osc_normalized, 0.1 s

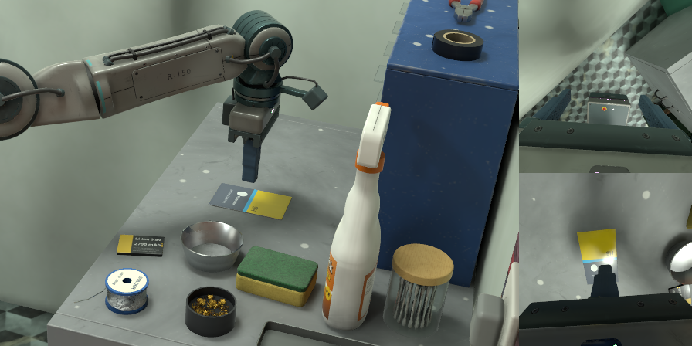R 597 -464 857, 0 0 -100, -72 -70 0, 0. L 704 77 983, 0 0 -100, 0 -100 0, 110. Camera -6 -1418 1484, 48 73 -48, 86 -50 8

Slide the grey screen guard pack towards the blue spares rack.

[0.001, -0.007, -0.044, 0.000, 0.000, 0.000, 1.00, 0.000, 0.000, 0.000, 0.000, 0.000, 0.000, -1.00]
